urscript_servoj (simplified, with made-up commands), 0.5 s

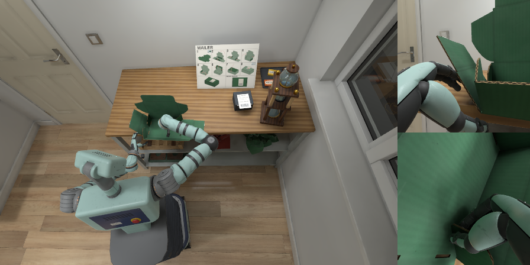R joints 64 72 -43 119 -160 100 151, 549 -291 863, 17 -60 -78, 72 62 -31, 0, tips 15 31 104, 16 41 102, 4 41 101. L joints 43 14 -58 124 -12 -96 132, 474 -64 874, 64 -57 -51, -77 -42 -49, 65, tips 13 -2 104, 18 -83 103, 3 -77 105. Torso joints 144. Base. Camera -166 -419 2001, 47 -1 -88, -16 -98 -8
right: servoj([1.1153, 1.2570, -0.7575, 2.0714, -2.7838, 1.7418, 2.6385])
right: rq_move(255)
right: set_thumb([0.015, 0.031, 0.104])
right: set_index([0.016, 0.041, 0.102])
right: set_middle([0.004, 0.041, 0.101])
left: servoj([0.7504, 0.2490, -1.0129, 2.1559, -0.2105, -1.6741, 2.3072])
left: rq_move(48)
left: set_thumb([0.013, -0.002, 0.104])
left: set_index([0.018, -0.083, 0.103])
left: set_middle([0.003, -0.077, 0.105])
set_torso([0.144])
set_base([0.000, 0.000, 0.0000])

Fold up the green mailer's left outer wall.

right: servoj([1.0988, 1.2542, -0.7606, 2.0621, -2.7844, 1.7243, 2.6377])
right: set_thumb([0.016, 0.055, 0.093])
right: set_index([0.016, 0.035, 0.099])
left: servoj([0.7944, 0.0540, -0.9368, 2.1495, -0.1165, -1.9004, 2.1582])
left: rq_move(45)
left: set_thumb([0.013, -0.001, 0.104])
left: set_index([0.019, -0.082, 0.104])
set_base([0.000, 0.000, 0.0001])
